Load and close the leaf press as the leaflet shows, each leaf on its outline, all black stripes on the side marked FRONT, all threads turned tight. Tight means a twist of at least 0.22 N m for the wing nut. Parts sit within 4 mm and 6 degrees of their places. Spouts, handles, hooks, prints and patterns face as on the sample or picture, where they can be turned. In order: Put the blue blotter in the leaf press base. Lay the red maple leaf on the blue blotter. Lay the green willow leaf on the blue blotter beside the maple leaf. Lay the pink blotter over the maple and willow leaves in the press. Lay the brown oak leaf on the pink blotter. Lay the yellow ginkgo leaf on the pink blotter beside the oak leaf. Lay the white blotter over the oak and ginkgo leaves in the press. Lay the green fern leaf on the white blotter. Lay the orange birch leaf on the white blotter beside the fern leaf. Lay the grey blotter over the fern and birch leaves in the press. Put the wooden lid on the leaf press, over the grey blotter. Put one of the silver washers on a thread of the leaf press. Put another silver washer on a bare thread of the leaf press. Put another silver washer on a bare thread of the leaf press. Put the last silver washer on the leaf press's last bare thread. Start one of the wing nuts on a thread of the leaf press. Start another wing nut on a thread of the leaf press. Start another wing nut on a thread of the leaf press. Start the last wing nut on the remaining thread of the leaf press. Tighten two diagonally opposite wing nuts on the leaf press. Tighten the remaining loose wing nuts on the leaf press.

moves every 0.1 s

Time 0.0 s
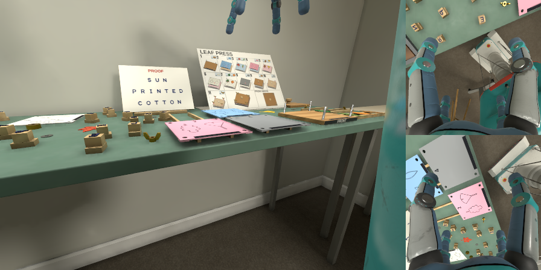C517 R526465342500600500430500429126t500427623i572500623m500572623r428500623e593438332 L446456294499600499570501571126t500573623i573500623m500427623r427500623e423416227 E455517

R501499499 L501499499
R501497499 L501497499
R501492499e500496501 L501492499e498498501
R501487499e500491501 L501487499e497495502
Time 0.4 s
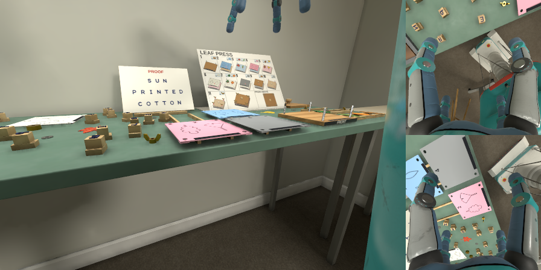C517 R526464342500600500430500429126t500427623i572500623m500572623r428500623e593439332 L446455294499600499570501571126t500573623i573500623m500427623r427500623e423417227 E455517

R501483499e501485500 L501483499e498490502
R501478499e500482500 L501478499e500486502
R501474500501500500500e499480501 L501474499e501484501
R501473500e499479501 L500473499e502483501
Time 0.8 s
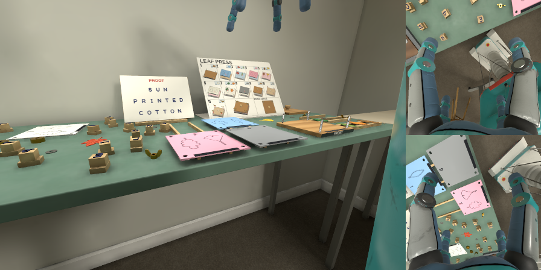C517 R526464342500600501430501429126t500427623i572500623m500572623r428500623e593440332 L446454294499600499570501571126t500573623i573500623m500427623r427500623e423420228 E455517

R500475499e499479500 L500475500e502483501
R500477499e500479500 L501477500e501482501
R501478500e501479500 L501479499e500482500
R501478500e501479500 L500478499e500481500
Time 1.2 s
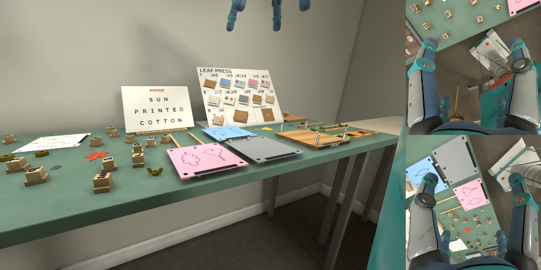C517 R526464342500600501430501429126t500427623i572500623m500572623r428500623e592440333 L446455294499600499570501571126t500573623i573500623m500427623r427500623e423422228 E455517

R500476499e500479500 L500476500e502481500
R500477499e500479500 L500477500e502481500
R500478499e500480500 L500478499e501482500
R500479500e500481500 L501479499e500483500
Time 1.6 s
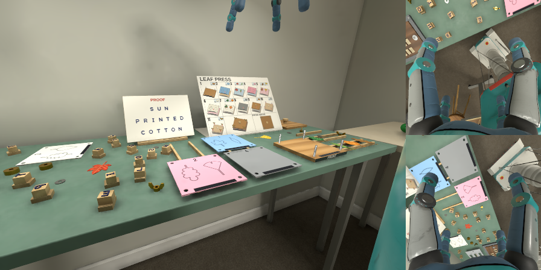C517 R525464342500600501430501429126t500427623i572500623m500572623r428500623e592441333 L446455294499600499571501571126t500573623i573500623m500427623r427500623e424423229 E455517

R501479500e500481501 L501479500e501482500
R501479500e500481501 L500479500e501481500
R500478499e500481501 L500479499e500482500
R500479499e500481501 L500479499e500483501
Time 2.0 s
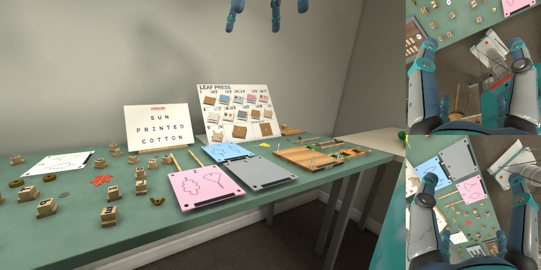C517 R525464342500600501430500429126t500427623i572500623m500572623r428500623e591442333 L446455294499600499571501571126t500573623i573500623m500427623r427500623e424425229 E455517

R500479499e500482501 L500479500e500482501
R501478500e499481501 L501478500e501481501
R501478500e499482501 L501478499e500482501
R501479499e499483502 L500479499e500483501
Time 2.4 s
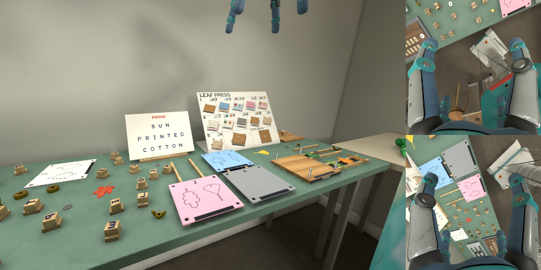C517 R525465342500600501430500429126t500427623i572500623m500572623r428500623e591443334 L446456295499600499571501571126t500573623i573500623m500427623r427500623e424426229 E455517

R500481499e499483502 L500481500e499483501
R500485500e501484501 L500485500e496485501
R500490500e500491502 L501490499e497491501
Le498498501
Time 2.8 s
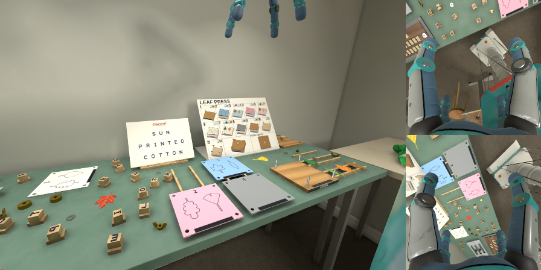C517 R525467343500600501430500429126t500427623i572500623m500572623r428500623e591444334 L446458295499600500571501571126t500573623i573500623m500427623r427500623e423427230 E455517

hold
hold
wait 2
E500503
E500522
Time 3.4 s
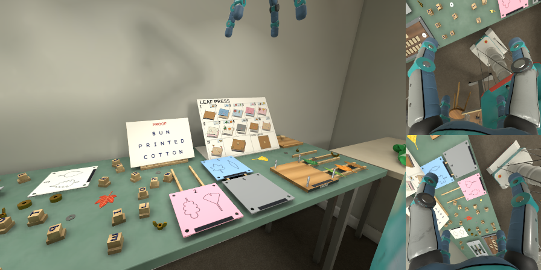C517 R525467343500600501430500429126t500427623i572500623m500572623r428500623e591444335 L446458295499600499571501571126t500573623i573500623m500427623r427500623e423427230 E455517

E500552
E500583
E500601
E500598
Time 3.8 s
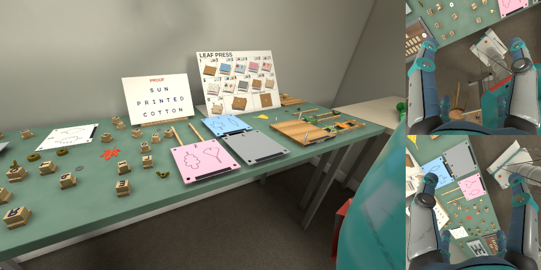C533 R525461345500600501430500429126t500427623i572500623m500572623r428500623e591438337 L446452297499600499571501571126t500573623i573500623m500427623r427500623e423421232 E455533

E500574
hold
hold
hold
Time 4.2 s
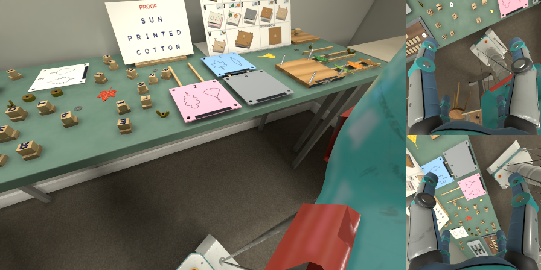C547 R525456348500600501430500429126t500427623i572500623m500572623r428500623e591433340 L446447300499600499571501571126t500573623i573500623m500427623r427500623e423417235 E455548

hold
hold
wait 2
E504500
E515500
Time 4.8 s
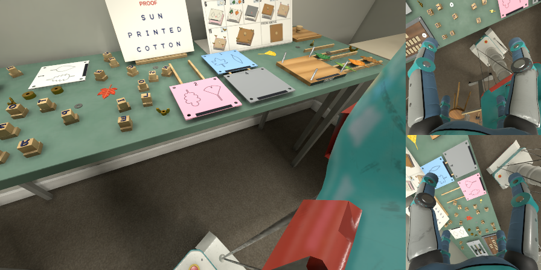C548 R526456347500600501429500429126t500427623i572500623m500572623r428500623e592433339 L446447300499600499571501570126t500573623i573500623m500427623r427500623e423417236 E456548

E522500
E520500
hold
hold
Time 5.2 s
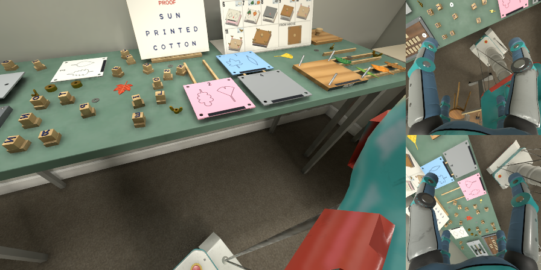C548 R535456345500600501424500435126t500427623i572500623m500572623r428500623e600433332 L451447304499600499576501565126t500573623i573500623m500427623r427500623e424417241 E460548

hold
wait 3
E501500
E516500
E544500
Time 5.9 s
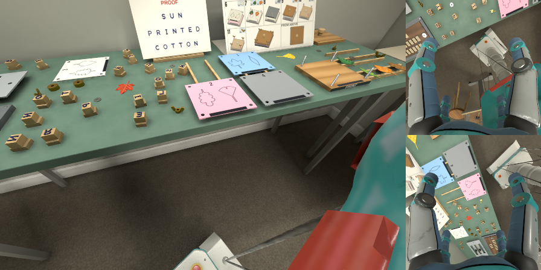C548 R536456344500600501423500436126t500427623i572500623m500572623r428500623e601433330 L453447305499600499577501563126t500573623i573500623m500427623r427500623e424417243 E461548

E573500
L500499500 E588500
E581500
E554500
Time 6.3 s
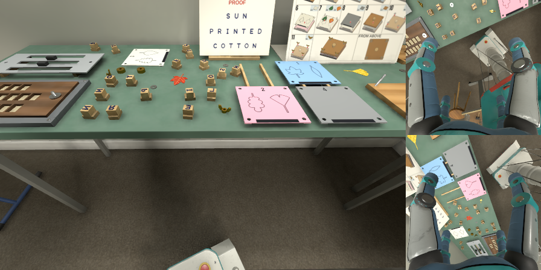C548 R566456330500600501408500460126t500427623i572500623m500572623r428500623e624433298 L474447315499600500592501539126t500573623i573500623m500427623r427500623e429417263 E477548

hold
hold
hold
hold
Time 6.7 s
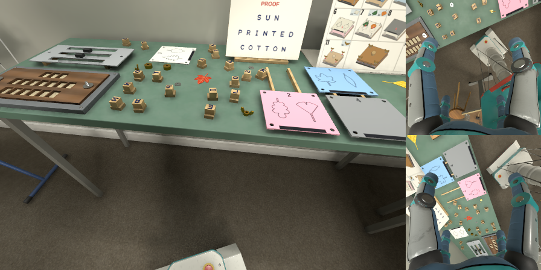C548 R579456319500600501404500473126t500427623i572500623m500572623r428500623e632433280 L486447318499600500597501526126t500573623i573500623m500427623r427500623e434417273 E485548

hold
hold
L492498493e487495496
L481498486e473490491
L468498479e458490488
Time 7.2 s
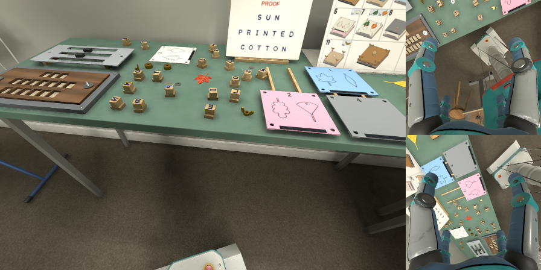C548 R579456319500600501404500474126t500427623i572500623m500572623r428500623e632433280 L480447314499600500597501526126t500573623i573500623m500427623r427500623e429414271 E485548

L460499474e449494485
L454499469
L451499467
L449498465
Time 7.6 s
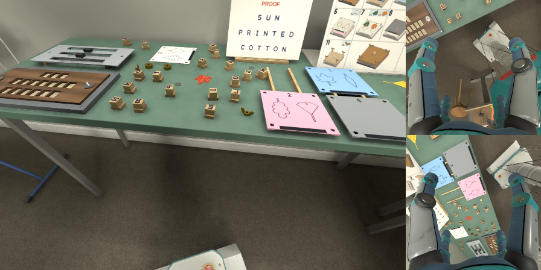C548 R579456319500600501404500473126t500427623i572500623m500572623r428500623e632433280 L460447301499600500597500526126t500573623i573500623m500427623r427500623e406413263 E485548

L448498465
L448499466500500500500
L450499467e456507461
L455499470e464506462
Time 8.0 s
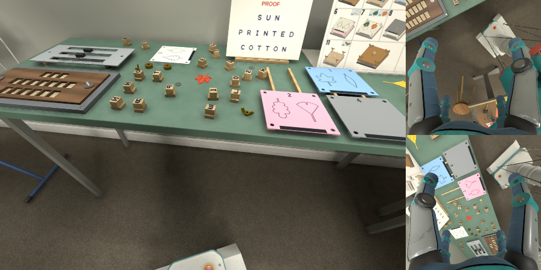C548 R579456319500600501404500474126t500427623i572500623m500572623r428500623e632433280 L438447287500600501597500526126t500573623i573500623m500427623r427500623e385415247 E485548

L463499474
L474499481
L483498489
L492498495
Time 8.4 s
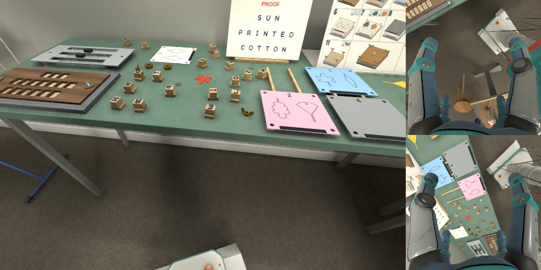C548 R579456319500600501404500474126t500427623i572500623m500572623r428500623e632433280 L428447280500600500597500526126t500573623i573500623m500427623r427500623e375418236 E485548

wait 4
L500498499
hold
hold
hold
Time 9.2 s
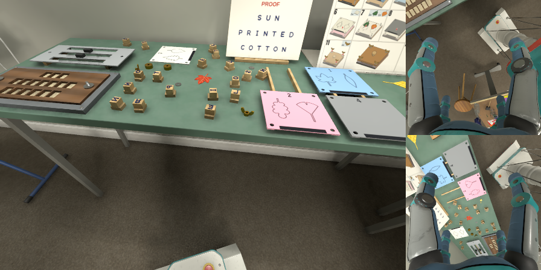C548 R579456319500600501404500474126t500427623i572500623m500572623r428500623e632433280 L428447280500600500597500526126t500573623i573500623m500427623r427500623e375418236 E485548

B497500496
B490500486
L501498497 B479500470
R503497494 L503497495 B469500455
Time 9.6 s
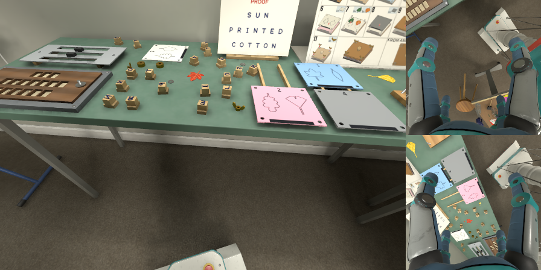C548 R579456319500600500404500474126t500427623i572500623m500572623r428500623e631433282 L428447280500600500597500526126t500573623i573500623m500427623r427500623e375418235 E485548

B461500442
R501498497500501500500 B454499430
B450499421
L500499501 B449499413
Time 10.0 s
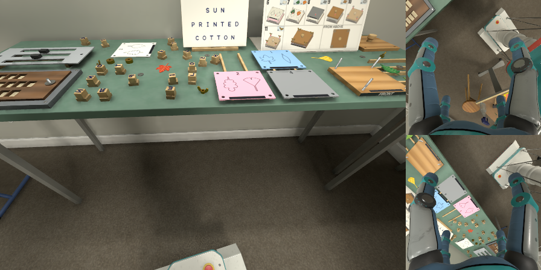C548 R579456319500600500403500474126t500427623i572500623m500572623r428500623e632433279 L428447280500600500597500526126t500573623i573500623m500427623r427500623e375418236 E485548

R501499499 B452498411
B456497413
B462497419
B471496432
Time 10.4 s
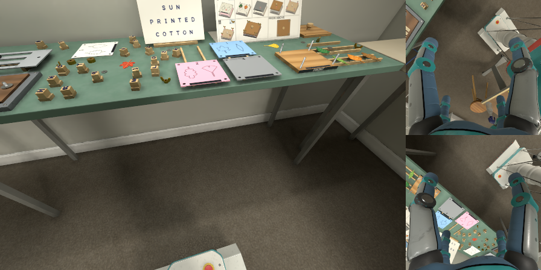C548 R579456319500600501403500474126t500427623i572500623m500572623r428500623e630433283 L428446280499600500597500526126t500573623i573500623m500427623r427500623e375418236 E485548

B482495448
L499500502
R499500503 B497495482
R497499502 L498500500 B498495492
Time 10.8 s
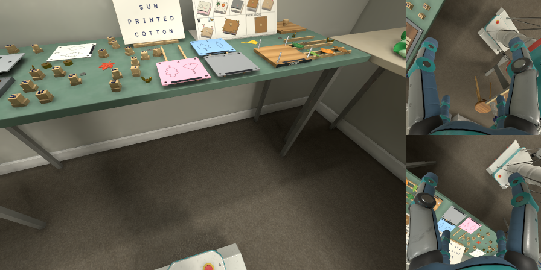C548 R579456319500600500403500474126t500427623i572500623m500572623r428500623e632433279 L428447280499600500597501526126t500573623i573500623m500427623r427500623e375418236 E485548

R497497498500499500500 L498499496 B497495494
B496494494
B495494492
B495494489
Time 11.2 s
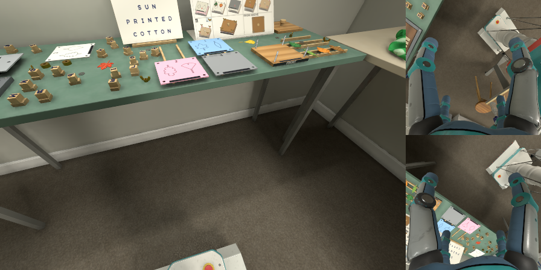C548 R579456319500600500404500474126t500427623i572500623m500572623r428500623e631433280 L428447280500600500597500526126t500573623i573500623m500427623r427500623e375418236 E485548

R500499500 B495494487
B494494485
B493494484
B492493482
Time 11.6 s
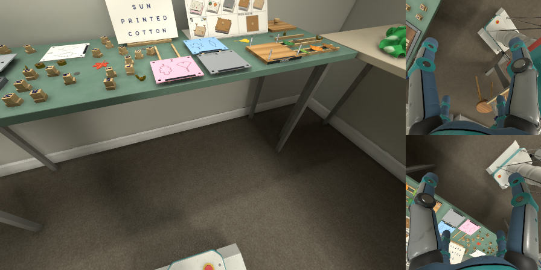C548 R579456319500600500404500474126t500427623i572500623m500572623r428500623e631433280 L428447279500600500597500526126t500573623i573500623m500427623r427500623e375418236 E485548

R500499499 B491493480
B491493478
R501499498 L501498499 B491493476
B490492475
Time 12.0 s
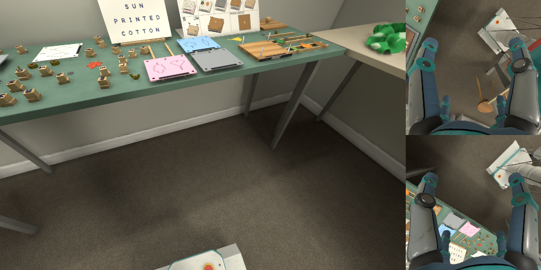C548 R579456319500600500404500474126t500427623i572500623m500572623r428500623e631433280 L428447280500600500597500526126t500573623i573500623m500427623r427500623e375418236 E485548

B490492474
R501498498 B490492472
B490491472
B490491471
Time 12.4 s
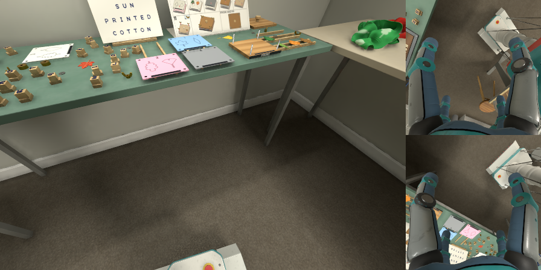C548 R579456319500600500404500474126t500427623i572500623m500572623r428500623e631433281 L428447280500600500597500526126t500573623i573500623m500427623r427500623e375418236 E485548

B490490470
B490490470
B491489469
B491489470
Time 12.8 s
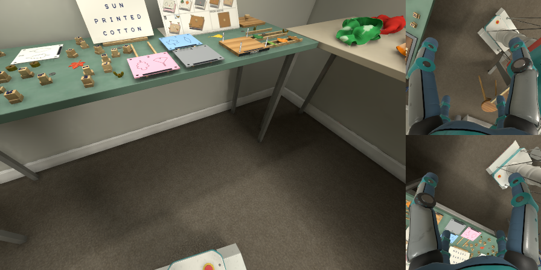C548 R579456319500600500404500474126t500427623i572500623m500572623r428500623e631433281 L428447280500600500597500526126t500573623i573500623m500427623r427500623e375418236 E485548

B491488471
B492488470
B493488470
L501499499 B493487473
